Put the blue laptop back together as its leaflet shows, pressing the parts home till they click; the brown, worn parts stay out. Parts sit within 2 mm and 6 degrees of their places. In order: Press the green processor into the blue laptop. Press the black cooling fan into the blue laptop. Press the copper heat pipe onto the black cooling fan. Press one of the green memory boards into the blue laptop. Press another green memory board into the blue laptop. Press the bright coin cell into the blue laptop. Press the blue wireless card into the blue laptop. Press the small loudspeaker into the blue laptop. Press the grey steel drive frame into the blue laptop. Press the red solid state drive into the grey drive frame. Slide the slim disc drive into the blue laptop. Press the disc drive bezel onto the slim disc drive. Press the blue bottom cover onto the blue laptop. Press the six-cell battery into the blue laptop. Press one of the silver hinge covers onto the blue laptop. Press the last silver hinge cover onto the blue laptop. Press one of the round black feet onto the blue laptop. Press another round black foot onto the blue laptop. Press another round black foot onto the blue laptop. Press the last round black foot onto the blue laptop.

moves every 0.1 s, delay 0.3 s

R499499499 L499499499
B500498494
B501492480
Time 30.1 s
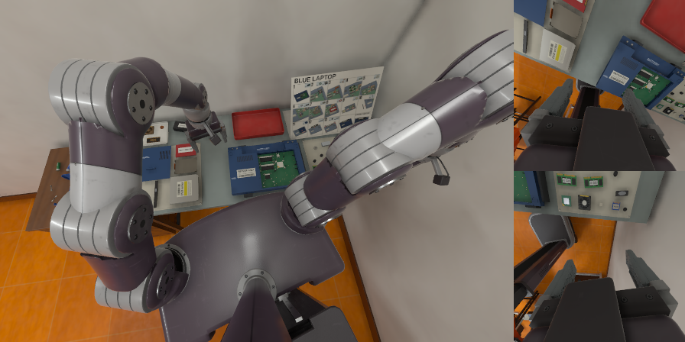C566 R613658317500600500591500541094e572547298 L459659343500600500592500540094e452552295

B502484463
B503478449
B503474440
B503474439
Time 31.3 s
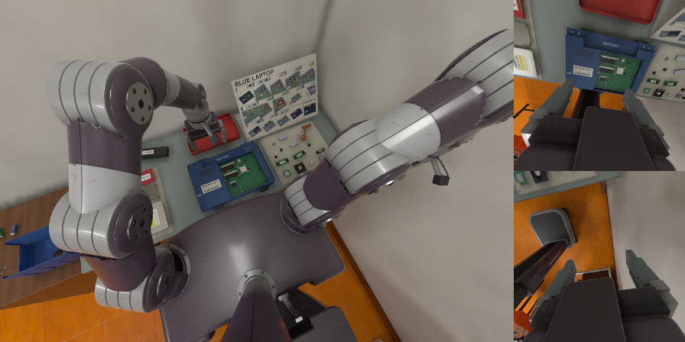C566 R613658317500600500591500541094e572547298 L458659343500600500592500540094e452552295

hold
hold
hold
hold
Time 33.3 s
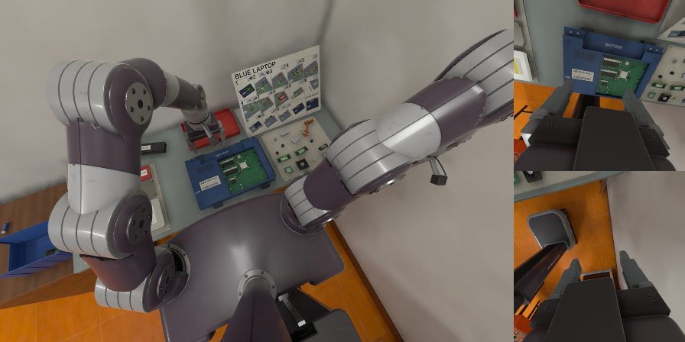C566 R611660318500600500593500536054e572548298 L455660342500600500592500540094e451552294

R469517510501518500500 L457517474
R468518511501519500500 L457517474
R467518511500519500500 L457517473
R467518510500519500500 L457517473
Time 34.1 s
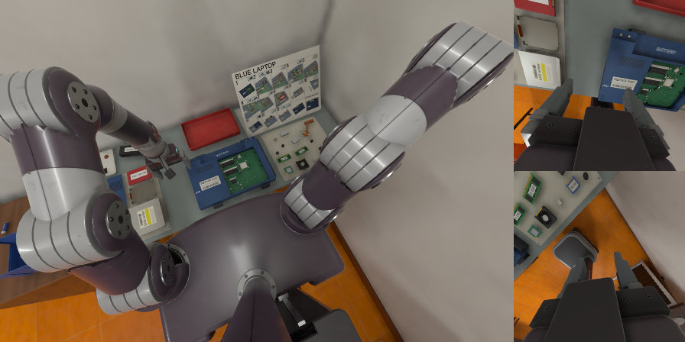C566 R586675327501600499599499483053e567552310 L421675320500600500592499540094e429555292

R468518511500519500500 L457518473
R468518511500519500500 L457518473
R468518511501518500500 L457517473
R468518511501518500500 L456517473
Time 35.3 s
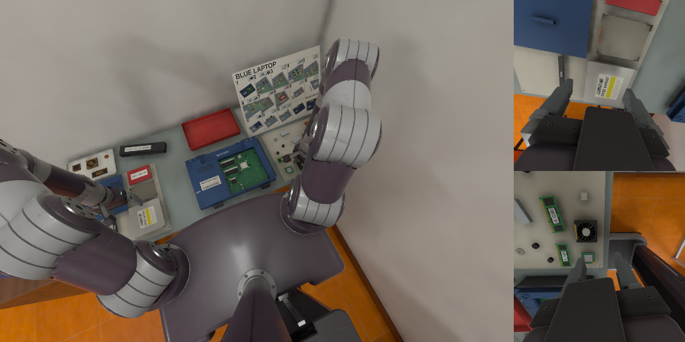C566 R544701342501600499551499414053e543574335 L376694293500600500592500540094e394571280

hold
hold
hold
R500500500500500500500
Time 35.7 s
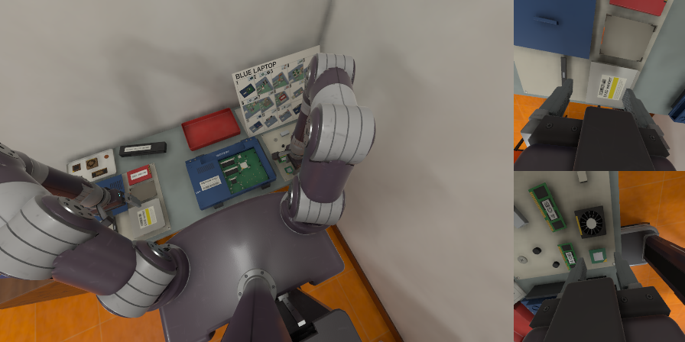C566 R539707344500600500542500409053e539580335 L376694292500600500592500540094e394571279

R500500500
hold
hold
hold
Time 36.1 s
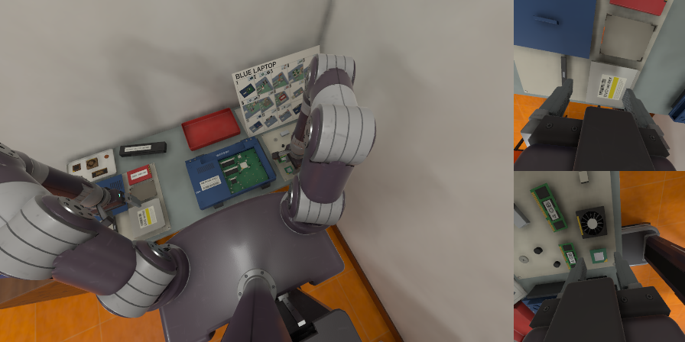C566 R539707344500600500542500409053e539580335 L376694292500600500592500540094e394571279

hold
hold
hold
R501499499
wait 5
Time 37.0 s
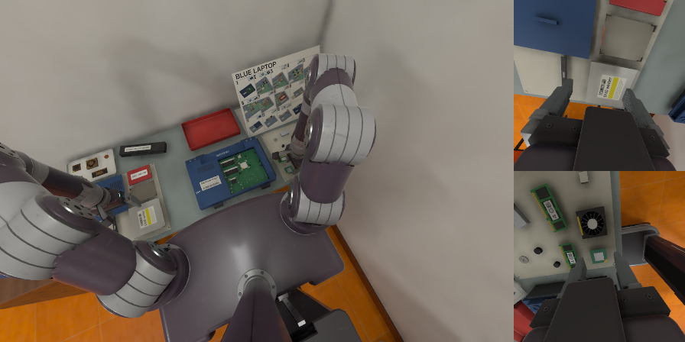C566 R539707344500600500542500409053e539580335 L376694292500600500592500540094e394571279

hold
R497507498500501500492
R494515498500502500500
R494515498
R496512499
R499510499
R501508499
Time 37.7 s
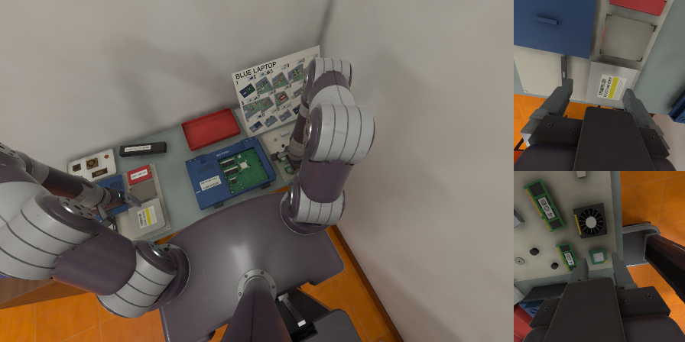C566 R537711344500600500541500409045e537585335 L376694292500600500592500540094e394571279

R501504500
hold
R500499499
R500499499500501500486
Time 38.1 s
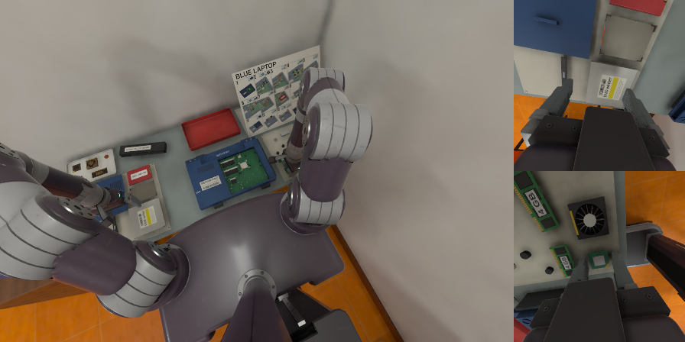C566 R537715344500600500541500409045e537589335 L376694292500600500592500540094e394571279

hold
hold
hold
hold
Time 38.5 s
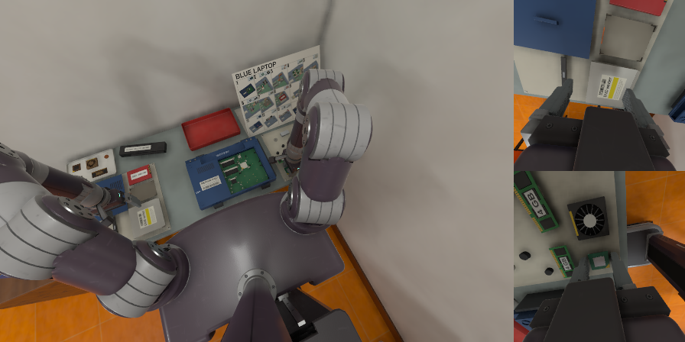C566 R537715344500600500540500408034e537589335 L376694292500600500592500540094e394571279

hold
R500482499
R497466499
R483465500
R466473500
R453484501
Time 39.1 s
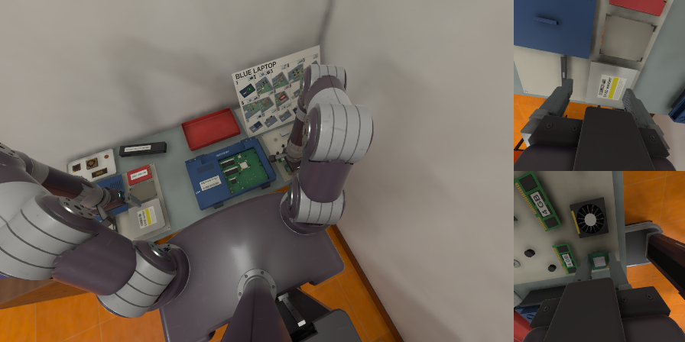C566 R536708344500600500540500408034e536581334 L376694292500600500592500540094e393571279

R447494502
R444498502
R444498502
R445497503
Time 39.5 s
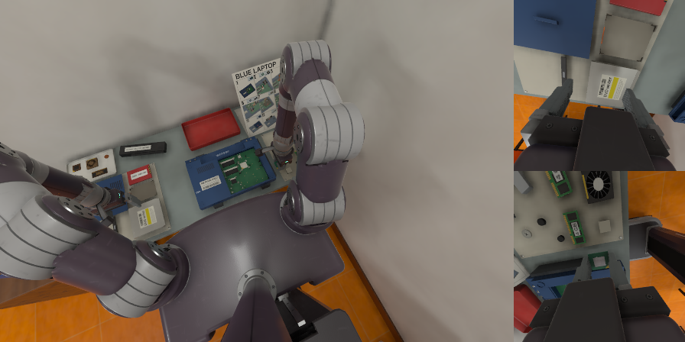C566 R518701344501600500540499408034e519574337 L376694292500600500592500540094e394571279

R447498504
R456504503
R467509502
R481506502
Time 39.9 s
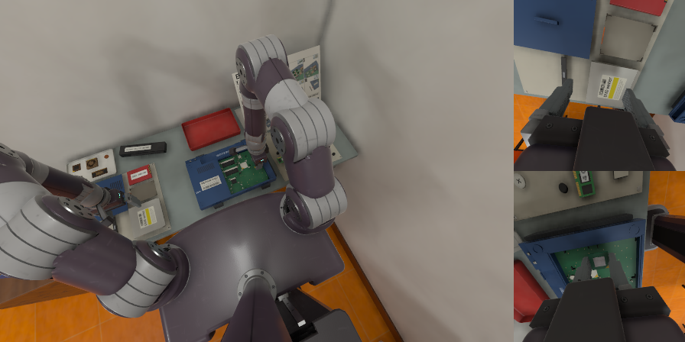C566 R494701345501600500540499408034e498573338 L376694292500600500592500540094e394571279

R493501501
hold
hold
hold
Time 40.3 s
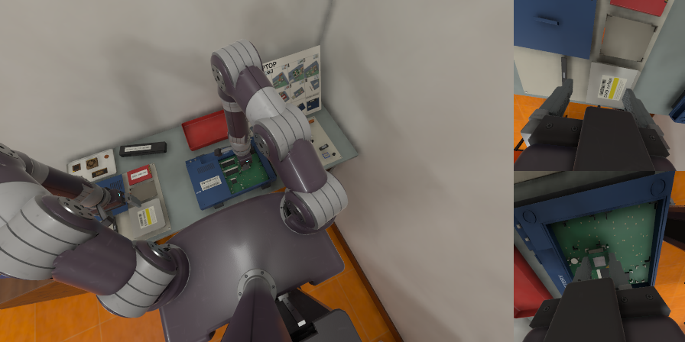C566 R485703345500600500540500408034e491576338 L376694292500600500592500540094e394571279

hold
hold
hold
hold
R502500499
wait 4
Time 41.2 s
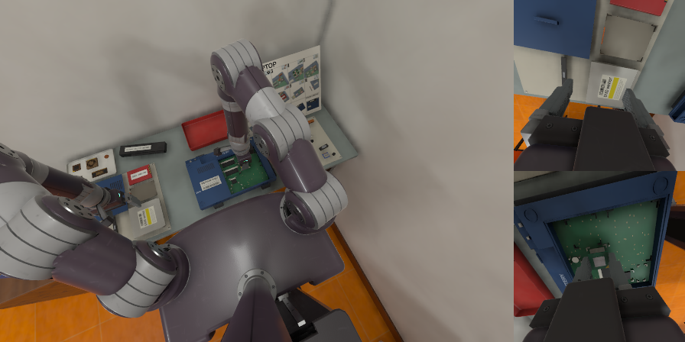C566 R485703345500600500540500408034e491576338 L376694292500600500592500540094e394571279

hold
R502504500501500501500
R502509501
R502509500
R501506500
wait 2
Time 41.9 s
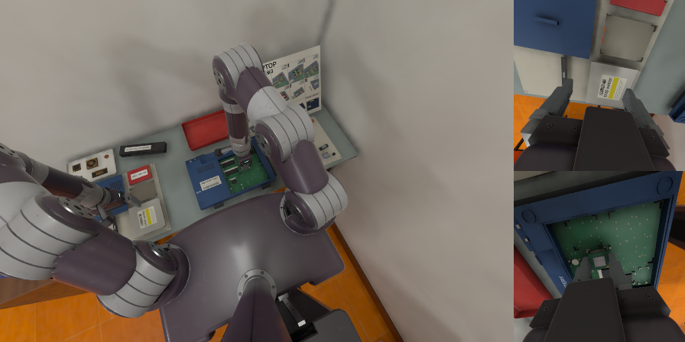C566 R485706346499600500540500408034e492580338 L376694292500600500592500540094e394571279

R501500499
hold
hold
R501499500500500501510
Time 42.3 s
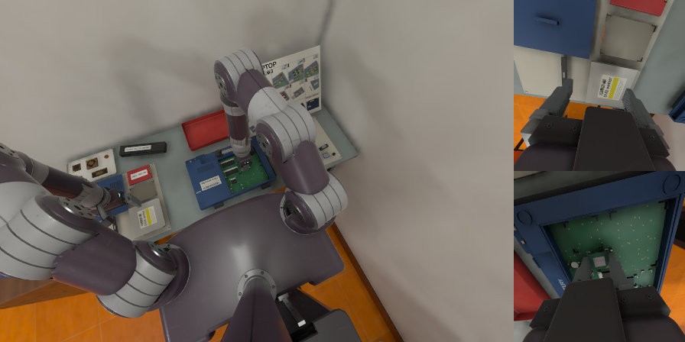C566 R485707346499600500540501408034e492580337 L376694292500600500592500540094e394571279

R501499500500500501506
hold
R501498499
R501496499
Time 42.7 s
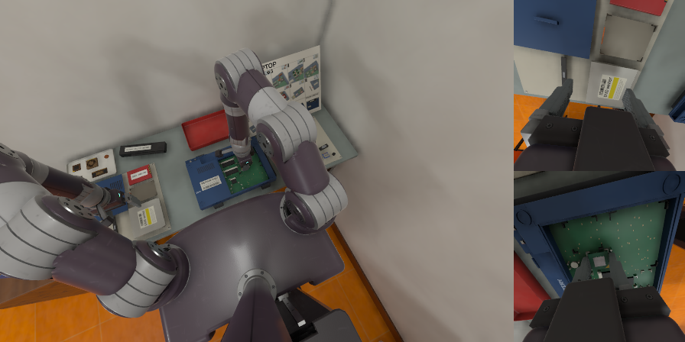C566 R485707346499600500540501408041e493580337 L376694292500600500592500540094e394571279

R502496499
hold
R501499499
R501499499500500500460
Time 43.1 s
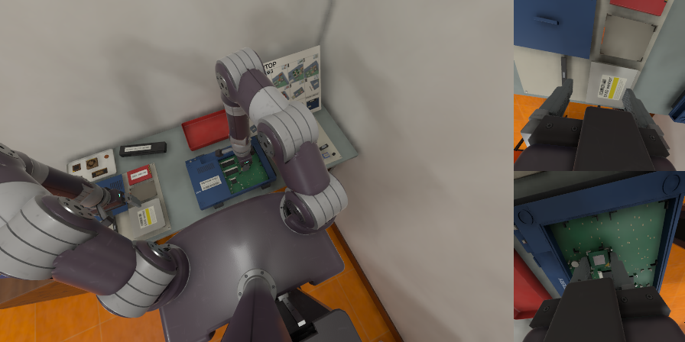C566 R485706346499600500540501408040e493579337 L376694292500600500592500540094e394571279

hold
hold
hold
R501500499
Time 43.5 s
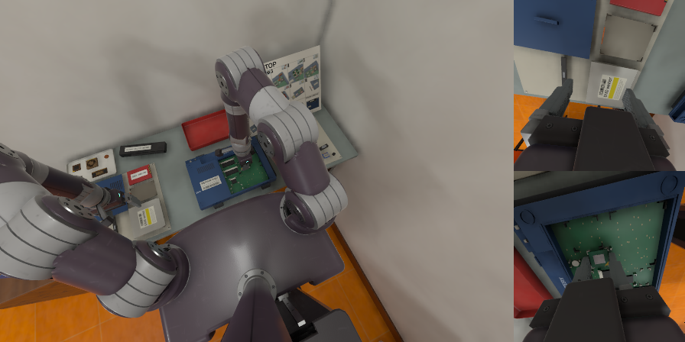C566 R485706346499600500540501408004e493579337 L376694292500600500592500540094e394571279

R501504499
R501509499500500499500
R501510500
R501512500
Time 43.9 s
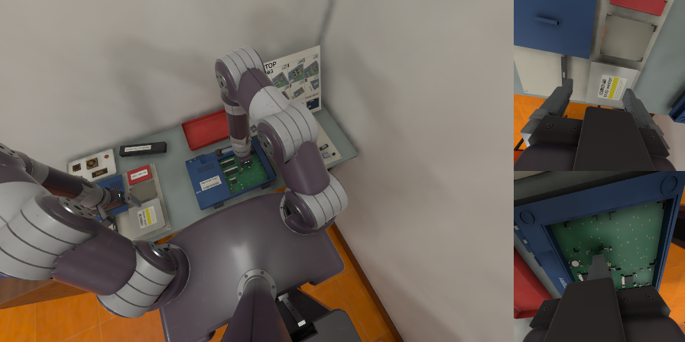C566 R485707346499600500540501408000e493580337 L376694292500600500592500540094e394571279

R501513500
hold
hold
R501503500
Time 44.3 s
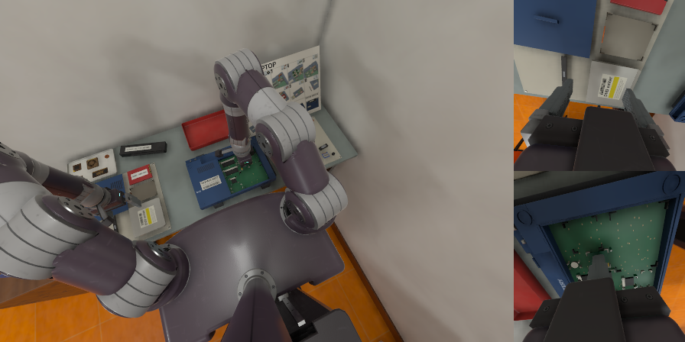C566 R485707347499600501540502408000e492581339 L376694293500600500592499540094e393571281

R504493500
R515484501
R529479500500500500540
R542486500500500500540
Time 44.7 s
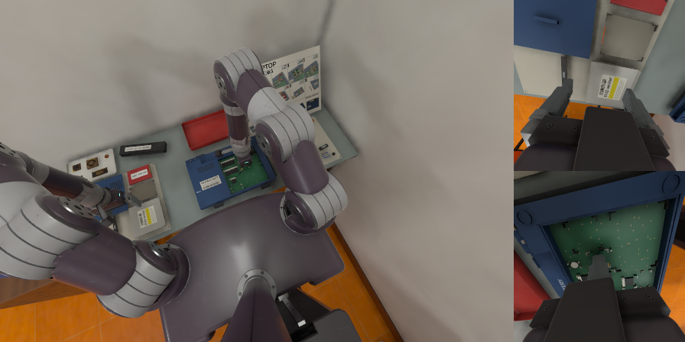C566 R486706346500600500540500408000e492579338 L376694292500600500592500540094e394571279

R551495501500500500540
R554500501500500500526
R554501501
R554500502
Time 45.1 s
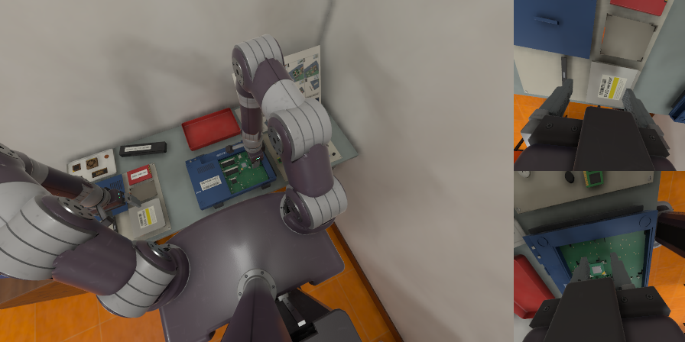C566 R502700348499600500540501408053e507574338 L376694292500600500592499540094e394571279

R554500502
R554500501
R553500501
R553501501
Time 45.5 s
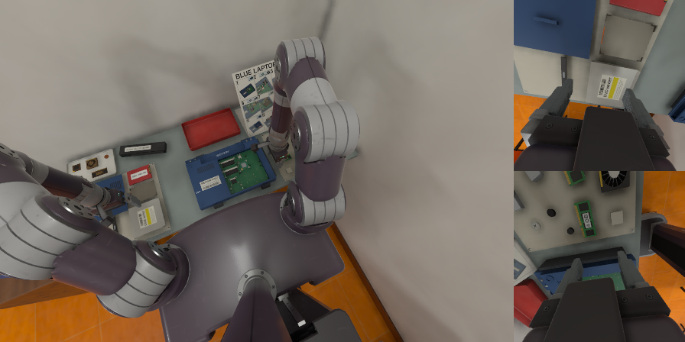C566 R525701349499600500540501408066e527574338 L376694292501600500592500540094e394571279

R551503501
R539510500
R524517499
R511513498
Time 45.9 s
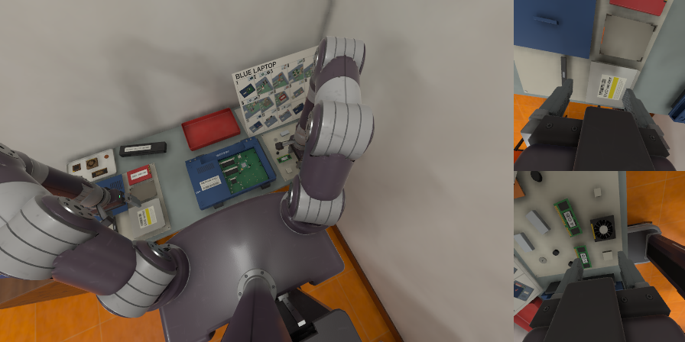C566 R547701351499600500540501408066e546574340 L376694292500600500592500540094e394571279

R503505498
hold
hold
hold
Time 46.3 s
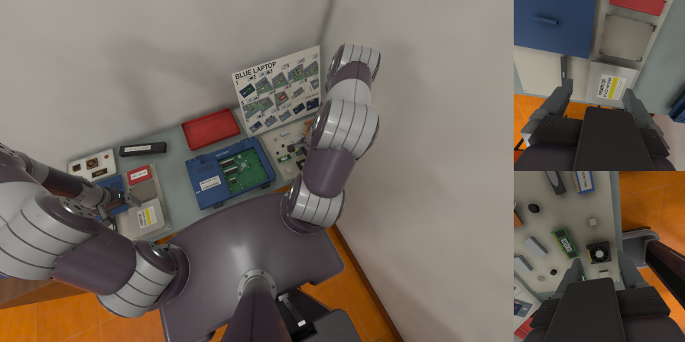C566 R554706351499600500540500408066e552579341 L376694292500600500592500540094e393571279

hold
hold
R499499500
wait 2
R500500499
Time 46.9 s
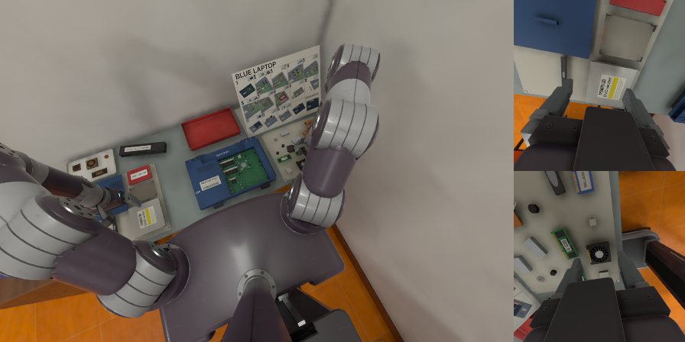C566 R554706351500600500540500408066e551579341 L376694292500600500592500540094e393571279

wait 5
R500508498500500500492
R499516498
R499515499500499500500
R500511500
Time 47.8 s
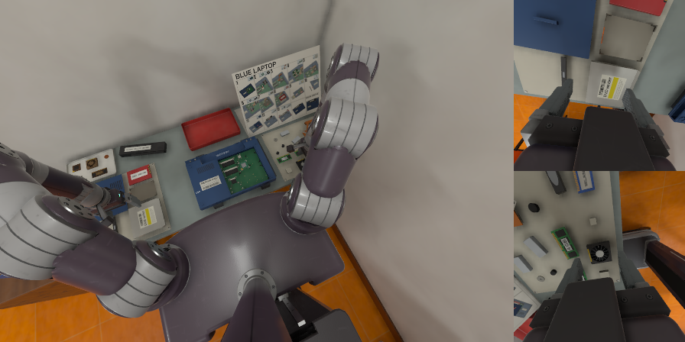C566 R553706351500600501540500408065e551581341 L376694292500600500592500540094e393571279

R500509500500500500500
R500507499
R500504499
hold
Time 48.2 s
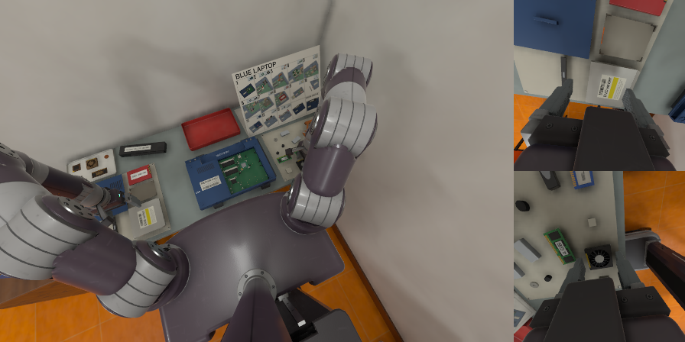C566 R553713351500600500541500409058e551587342 L376694292500600500592500540094e393571279

hold
R501499499500500500481
hold
R500499499
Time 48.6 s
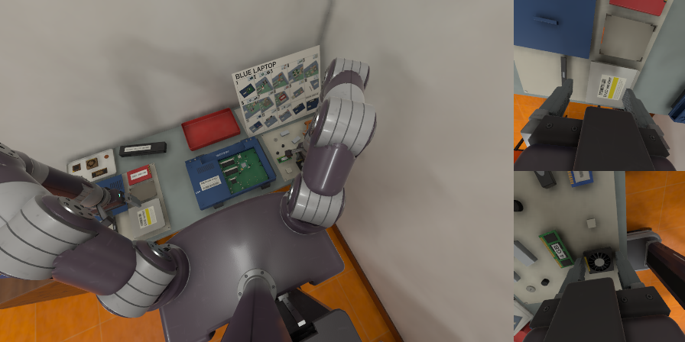C566 R553715351500600500541500409058e551588342 L376694292500600500592500540094e393571279

hold
hold
hold
R500484499500500500490
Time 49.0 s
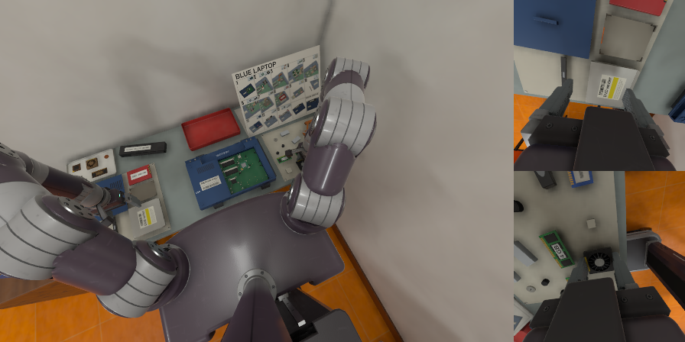C566 R553715351500600500541500409047e551588342 L376694292500600500592500540094e393571279

R498469500
R485465500
R471471500 L500500499
R459482501
R451493502
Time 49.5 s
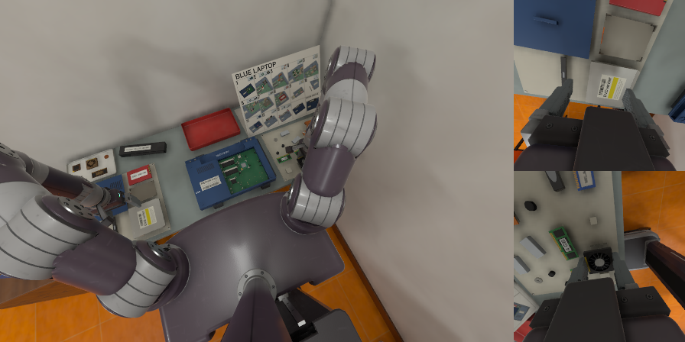C566 R550704351500600500541500409047e548577342 L375694292500600500592500540094e393571279

R448498503
R448498504
R448498504
R450498504
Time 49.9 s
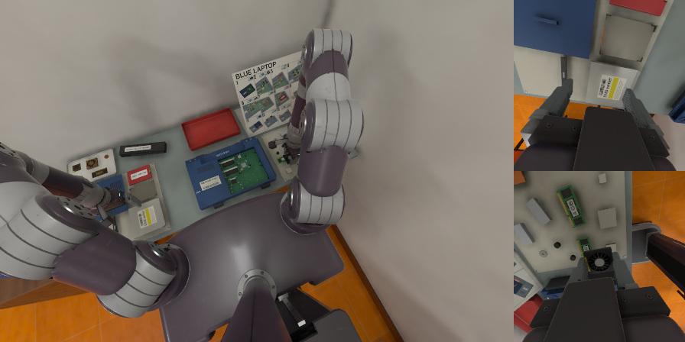C566 R530700352501600500541499409047e531573344 L376694292500600500592500540094e394571279

R462498504
R475498503
R482498503
R483498501
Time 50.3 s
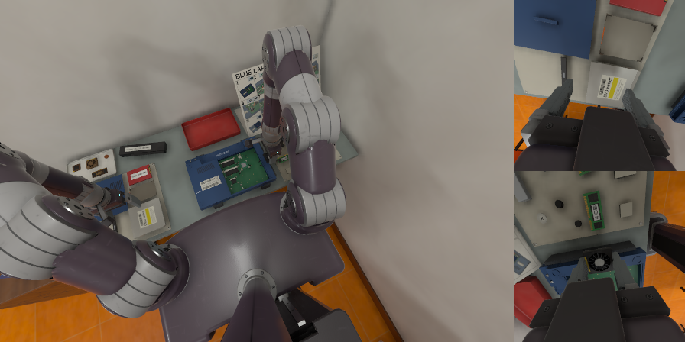C566 R510700353501600499541499409047e513573345 L376694292500600500592500540094e394571279

R483499501
R482500501
R480504501
R479509502
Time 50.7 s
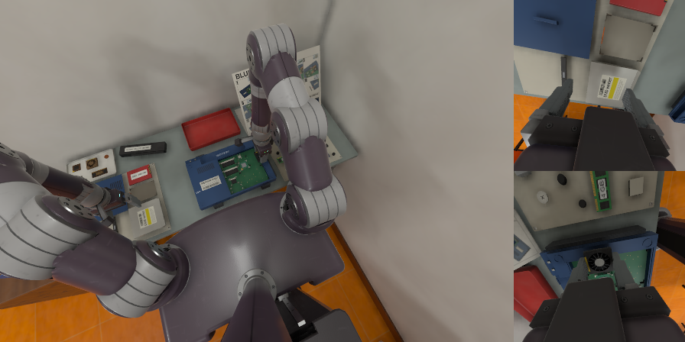C566 R502700353500600500541500409047e506573345 L376694292500600500592500540094e394571279

R486507502500500500500
hold
hold
hold
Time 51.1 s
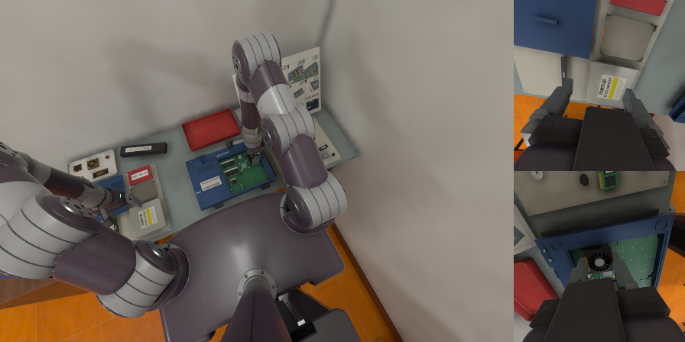C566 R494705354500600500541500409047e500578345 L376697292500600500592500540094e393573280

hold
hold
hold
R502500499
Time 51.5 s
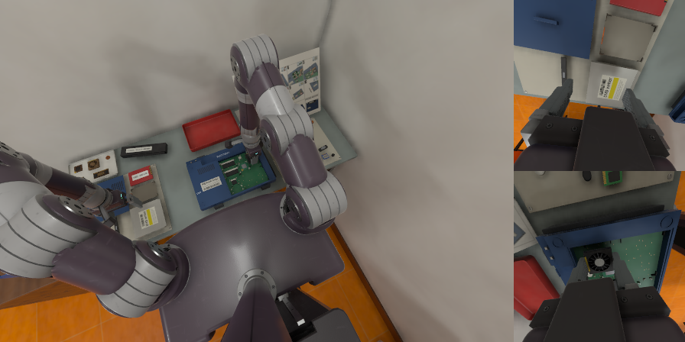C566 R494705354499600500541500409047e500578345 L376697292500600500592500540094e393573280

hold
R502499499
hold
hold
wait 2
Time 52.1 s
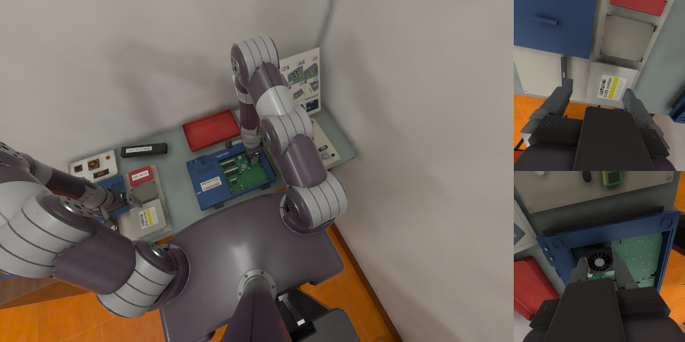C566 R494705354499600500541500409047e500578345 L376697292500600500592500540094e393573280

hold
R502508499
R502515499
R501515499
R501512499
R501511499
R501512499
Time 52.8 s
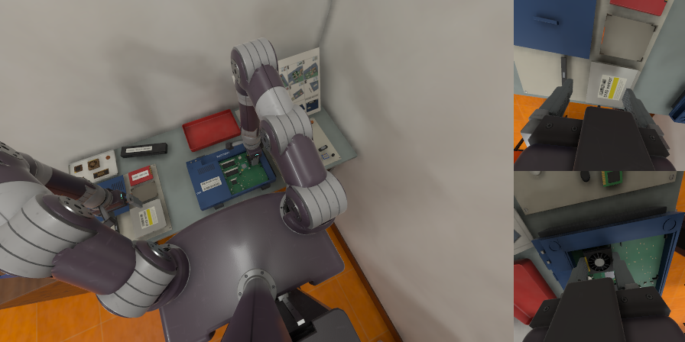C566 R495709354500600499541499409047e499583347 L376697292500600500592500540094e393573280

R501513499
R501513499499500500500
hold
hold
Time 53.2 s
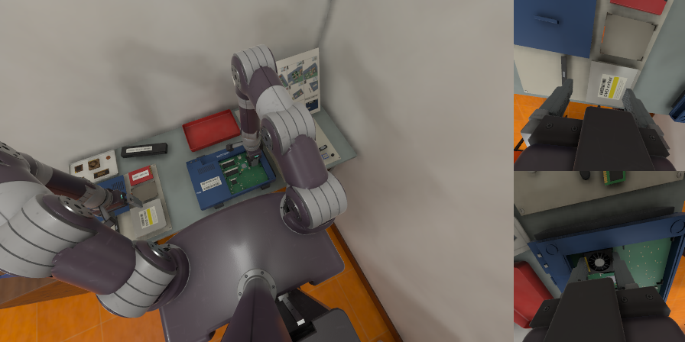C566 R494711356499600501541501409047e500585347 L376697293500600500592499540094e392574282

R501507498
R501501498499500500510
R501500498499500500506
hold
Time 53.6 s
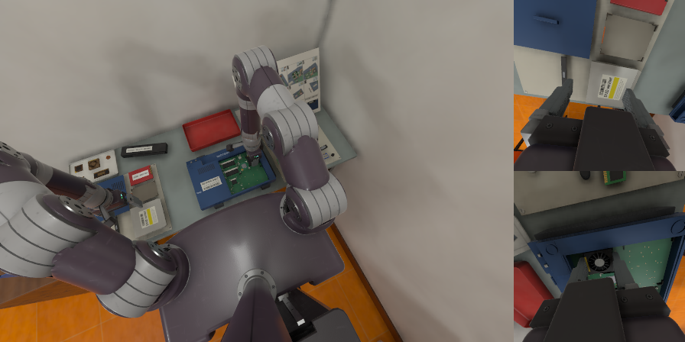C566 R495711355500600501541501409047e500584346 L376697293500600500592500540094e393573281

hold
R501498498
R501493499
R502489500
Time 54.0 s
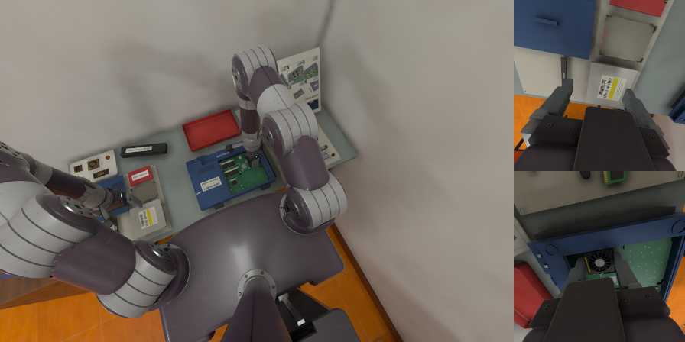C566 R495711354500600500541500409053e500584345 L376697292500600500592500540094e393573280

R506487503500498500500
R511488505500495500500
R513489507500494500500
R519491511500493500474
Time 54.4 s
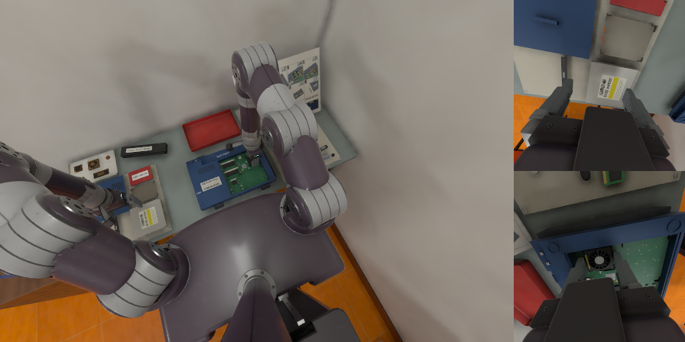C566 R495708354499600500541500409053e501580346 L376697292500600500592500540094e393573280

R532496519499487499500
R542500527499483499500
R547501530500481499500
R548501530501481499500
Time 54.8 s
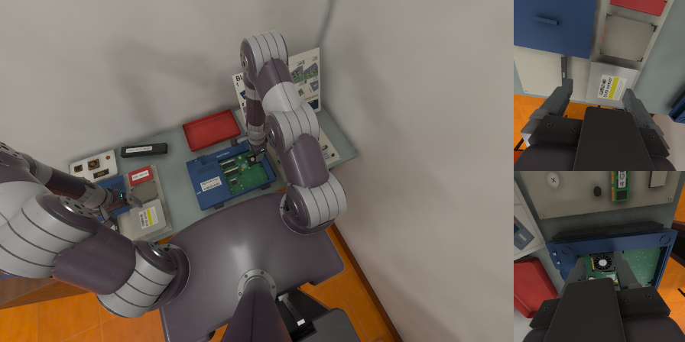C566 R502703360498600500551501414028e510577349 L376697292500600500592500540094e393573280

R546500530501481499500
R546500530500481499500
R546500531500481500500
R546499531501480500500
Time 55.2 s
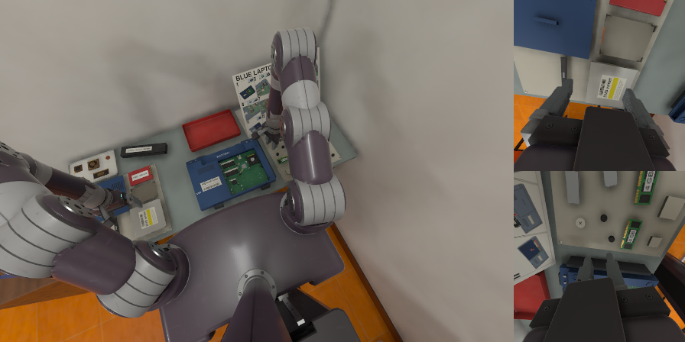C566 R522704373499600500573500432027e527579353 L376697292500600500592500540094e393573280

R546499531501480499500
R545500531501481499500
R545500531501481500500
R541504528501483500500
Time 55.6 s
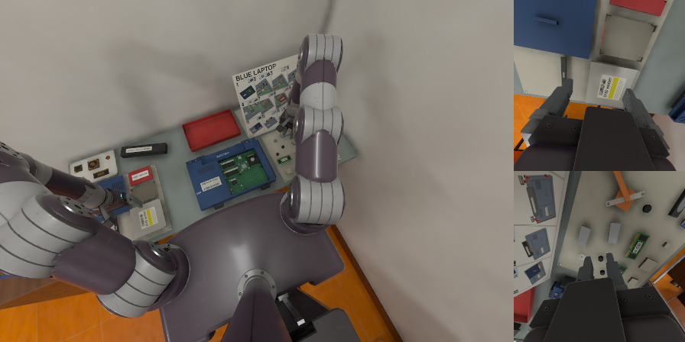C566 R541703386499600499590501456027e542585355 L376697292500600500592500540094e393573280

R530513521501487499500
R517517512501492499500
R506510505
R500502501
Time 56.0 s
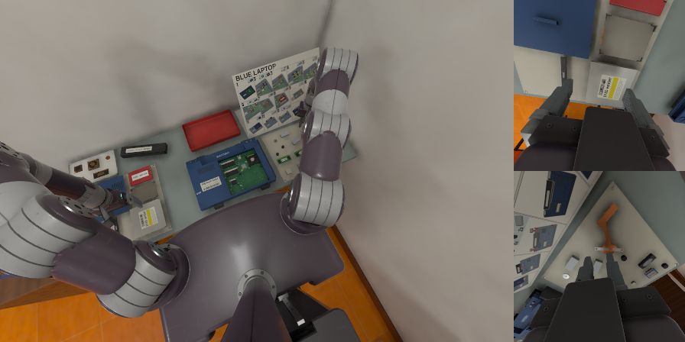C566 R560705399499600499598501481027e551596355 L376697292500600500592500540094e392573280

hold
hold
hold
hold
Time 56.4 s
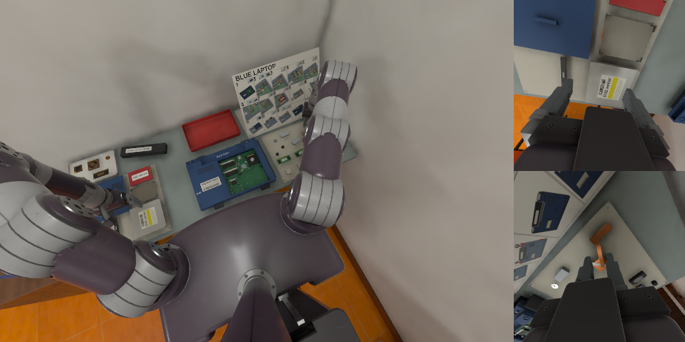C566 R563709401500600500599500486027e552599356 L376697292500600500592500540094e393573280

R498499499
R498499499
hold
hold
hold
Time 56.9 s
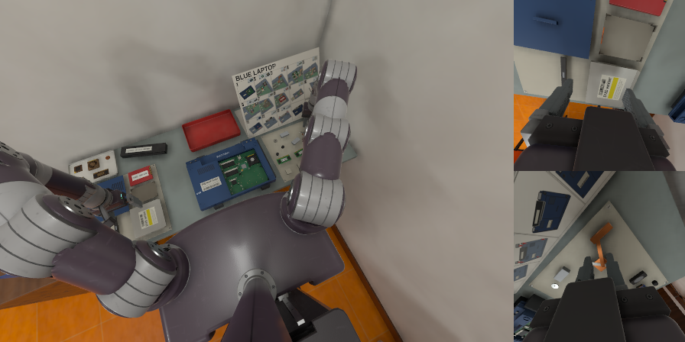C566 R562709401500600500599500486027e552599356 L376697292500600500592500540094e393573280

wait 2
R502509502500500500492
R503518503
R503518502
R501512501
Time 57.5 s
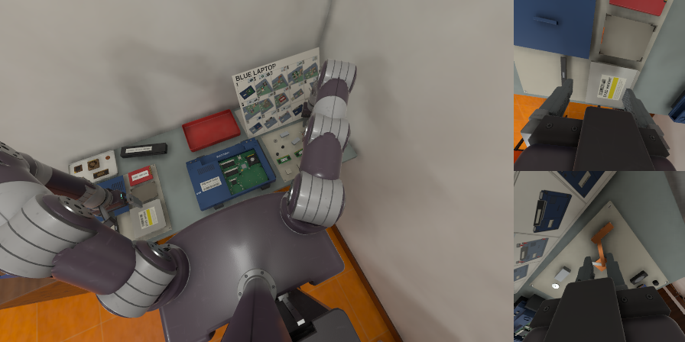C566 R562711402500600500599500486019e552602356 L376697292500600500592500540094e393573280

R500505499
hold
hold
R500499499500500500481
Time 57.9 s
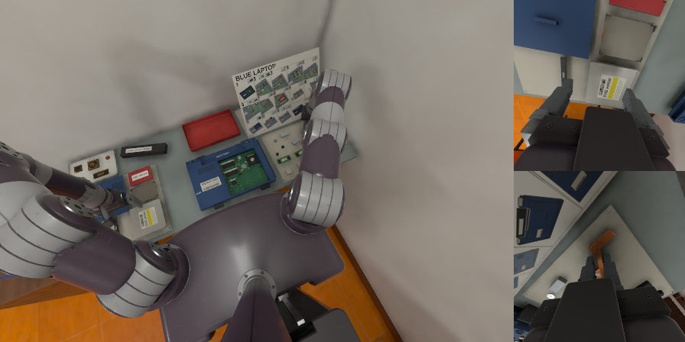C566 R563717402500600500599500486019e552608356 L376697292500600500592500540094e392573280

hold
hold
hold
hold
